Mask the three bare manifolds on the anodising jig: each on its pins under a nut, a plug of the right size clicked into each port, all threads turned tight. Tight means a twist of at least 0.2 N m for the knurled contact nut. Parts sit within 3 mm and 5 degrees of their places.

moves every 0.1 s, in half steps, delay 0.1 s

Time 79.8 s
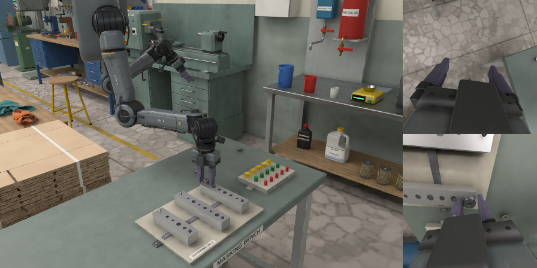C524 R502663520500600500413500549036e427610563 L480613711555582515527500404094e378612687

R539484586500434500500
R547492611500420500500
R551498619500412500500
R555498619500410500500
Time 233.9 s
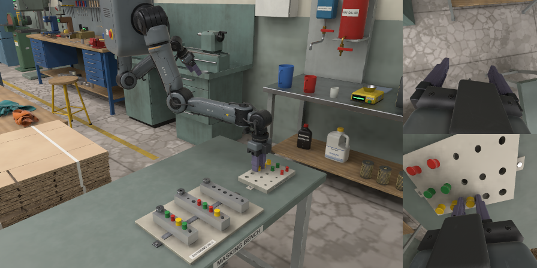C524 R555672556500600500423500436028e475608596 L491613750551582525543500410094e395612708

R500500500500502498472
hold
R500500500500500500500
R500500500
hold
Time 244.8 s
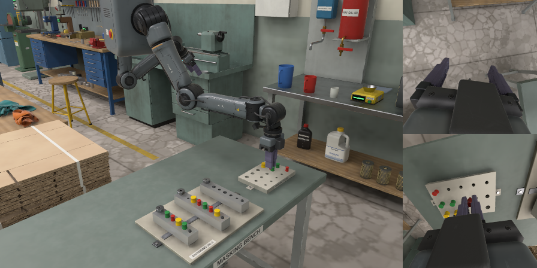C524 R561659537501600500429500429011e485602586 L491613750551582525543500410094e395612708

R385502437
R387502437
R387500435
R387500437
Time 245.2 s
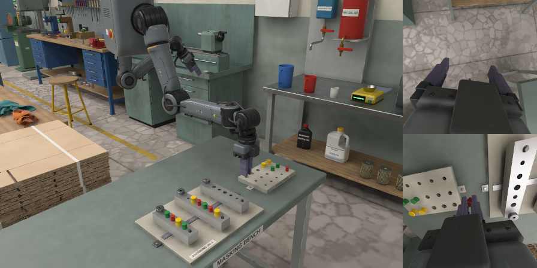C524 R535659523501600500429500429011e471607586 L491613750551582525543500410094e395612708

R387500437
R389502437
R389500437
R391500439
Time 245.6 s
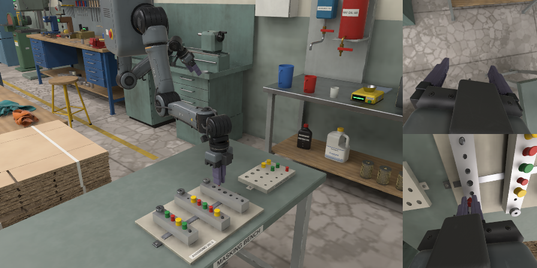C524 R510659508500600500429501429011e463609586 L491613750551582525543500410094e395612708

R405500447
R424500457
R454500473
R478502488
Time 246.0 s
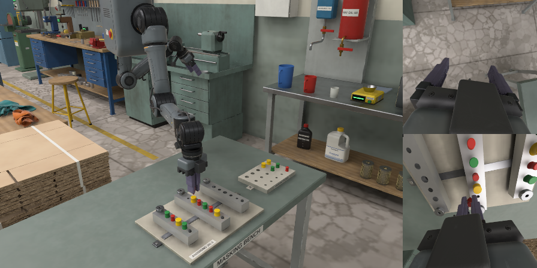C524 R488659497500600500429501429011e459608582 L491613750551582525543500410094e395612708

R492506496
R498508500
hold
hold
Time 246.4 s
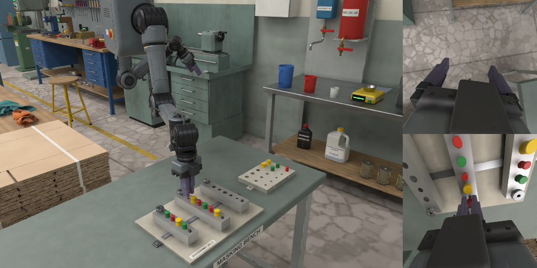C524 R485660495500600500429500429011e458608581 L491613750551582525543500410094e395612708

R500502500
hold
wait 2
R502502500
R502506500
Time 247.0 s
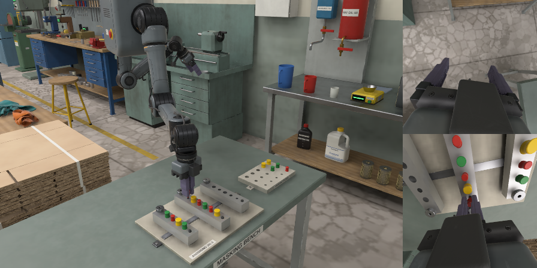C524 R485660495500600500429500429011e458608581 L491613750551582525543500410094e395612708

R500510500
R500510500
R500508500
hold
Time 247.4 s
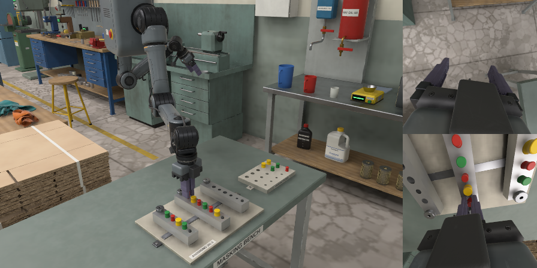C524 R485662495500600500429500429011e458608581 L491613750551582525543500410094e395612708

hold
hold
R498512504
R498524508
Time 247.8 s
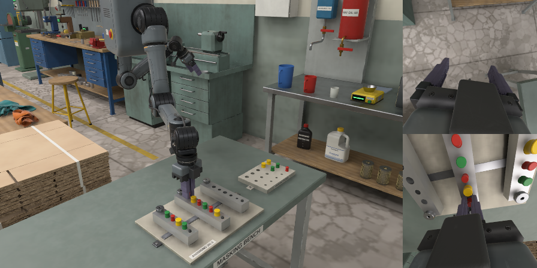C524 R485663495500600500429500429011e458608581 L491613750551582525543500410094e395612708

R496532514
R494540520
R494544522
R494538520
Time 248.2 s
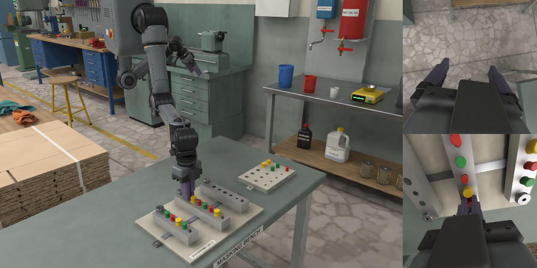C524 R485664495501600498429499429011e458608583 L492613749551582525543500410094e395611709

R498518510
R500498500
R502494498
hold
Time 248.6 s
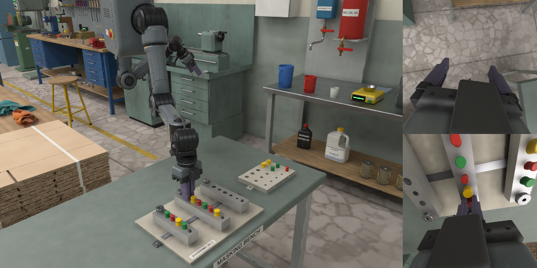C524 R485664495500600500429500429011e458608582 L491613750551582525543500410094e395612708

hold
hold
R500496498500500500511
R500500500
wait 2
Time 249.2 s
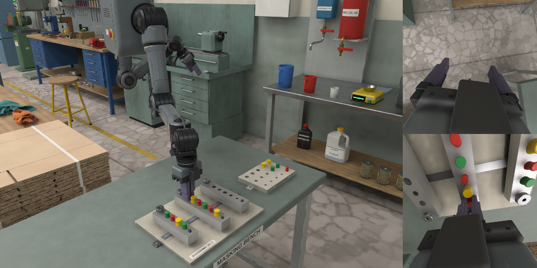C524 R485664495500600500429500429011e458608581 L491613750551582525543500410094e395612708

hold
hold
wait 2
R500488500
R500476500
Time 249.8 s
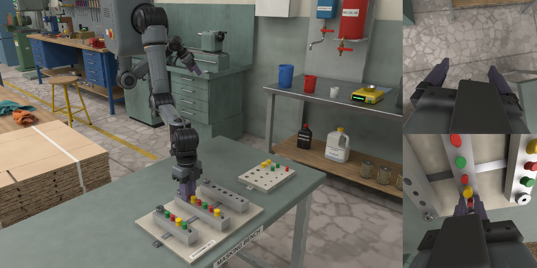C524 R485664495500600500429500429022e458608581 L491613750551582525543500410094e395612708

R502476502
R510482506
R532490518
R558496533
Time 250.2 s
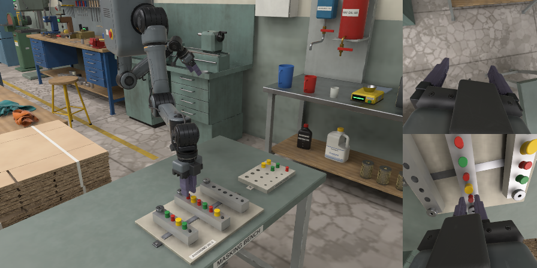C524 R486659495500600500429500429022e458608582 L491613750551582525543500410094e395612708

R581500549
R597502559
R607500561
R607500561
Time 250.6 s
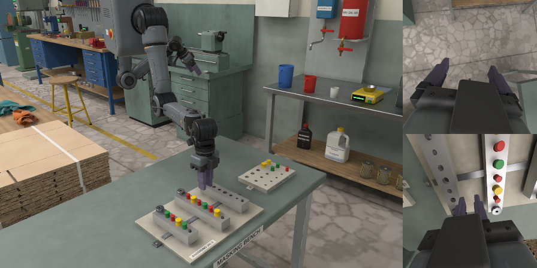C524 R503659505500600500429500430022e461609585 L491613750551582525543500410094e395612709

R607500563
R605500563
R607498561
R607498561
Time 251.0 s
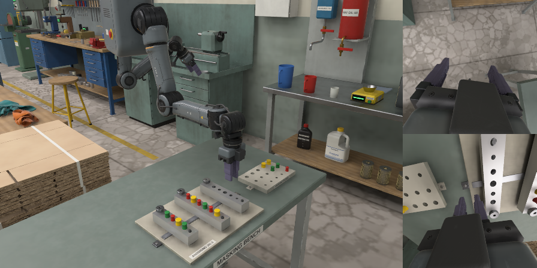C524 R527659519500600500429500429022e467608587 L491613750551582525543500410094e395612709

R605500561
R605500563
R607500563
R607500561
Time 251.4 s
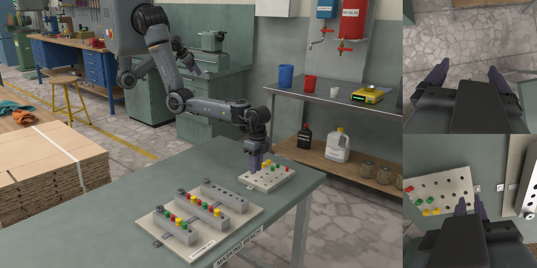C524 R551659533499600500429499429022e478605586 L491613750551582525543500410094e395612709

R605498561
R599500559
R583508551
R566516539
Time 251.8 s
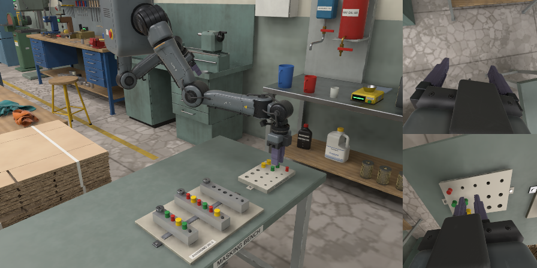C524 R575659547499600500429499430022e495597587 L491613750551582525543500410094e395612709

R538526522
R518532510
R506526504
R502514500
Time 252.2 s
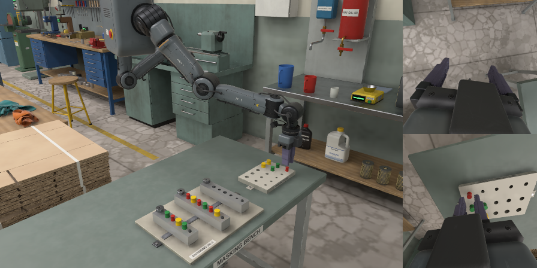C524 R584664553499600500429500430022e504590588 L491613750551582525543500410094e395612709

R500506500
R498502500500502500500
hold
R500500500
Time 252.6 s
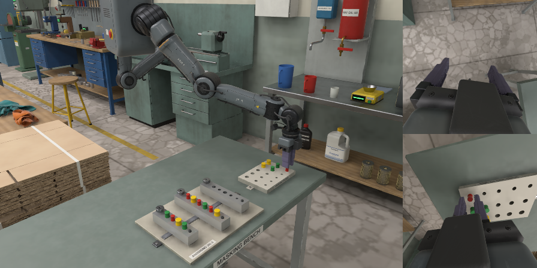C524 R585666553500600500429500430022e505590588 L491613750551582525543500410094e395612708

R500502500
R500516500
R498528502
R498524502
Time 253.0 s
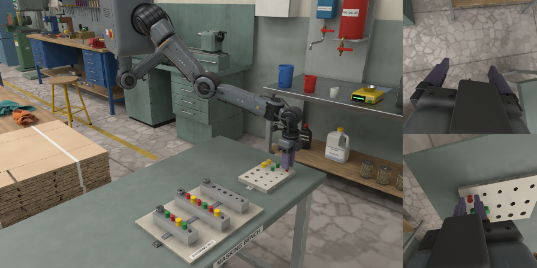C524 R585669553500600500428500430022e505589588 L491613750551582525543500410094e395612708

R500516500
hold
hold
R500500500500498498478
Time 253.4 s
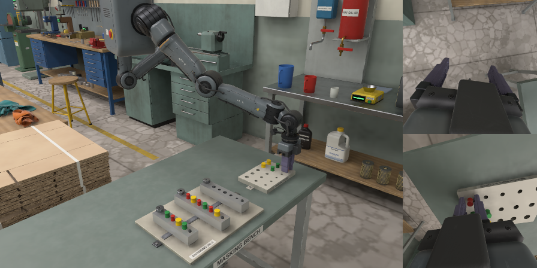C524 R585672553500600500428500430022e506588587 L491613750551582525543500410094e395612708

hold
R500500500500500500500
R500500500
hold
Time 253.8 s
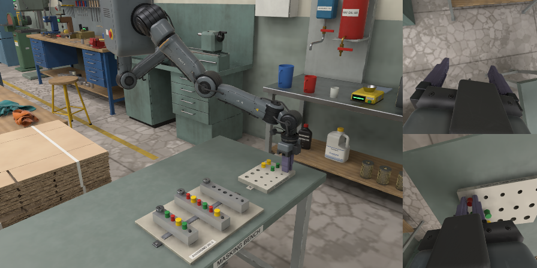C524 R584672553500600500429500430012e506589588 L491613750551582525543500410094e395612708

hold
hold
hold
R500482500
R496464496
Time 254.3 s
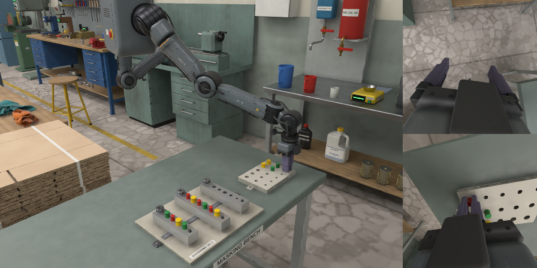C524 R584671553500600500429500430011e506589588 L491613750551582525543500410094e395612708

R482452482
R464446464
R443460439
R425482423
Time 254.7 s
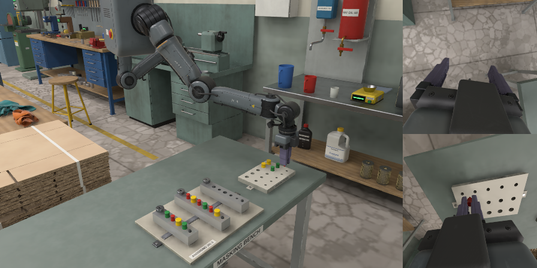C524 R579660547501600500429500430011e499594587 L491613750551582525543500410094e395612708

R415494413
R413500411
R415500411
R417500411
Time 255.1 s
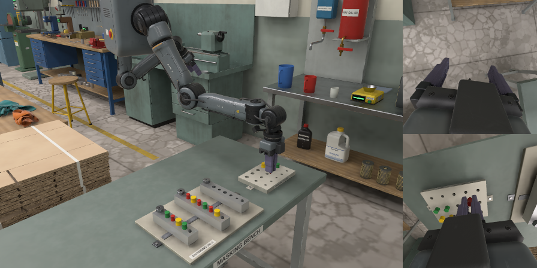C524 R560659528501600500429501430011e488599582 L491613750551582525543500410094e395612708

R415500411
R415500411
R417500413
R421500417
